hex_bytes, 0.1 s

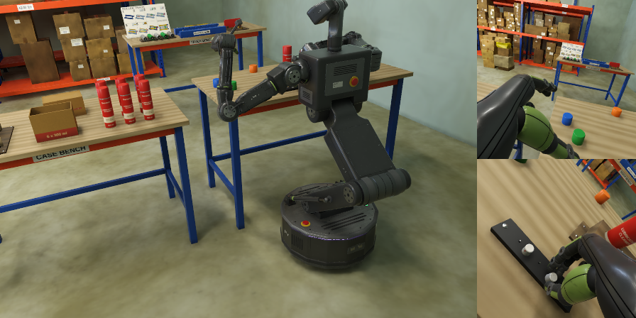R 265 642 2096, -1 100 0, -63 0 77, 12, tips 15 31 125, 24 57 126, 6 57 126, -10 40 66, -21 39 60. L -78 379 1905, 30 57 77, 75 36 -56, 96, tips 15 12 123, 23 -106 124, 6 -106 125, -10 -40 66, -21 -39 59. Base. Camera 1472, -3 46 89, 100 6 0

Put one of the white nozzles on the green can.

800800800800800800FFF80080080080080080080080C7FB800800800800800800800800800800800800000800800800800800800800800800800800800800800800800800800
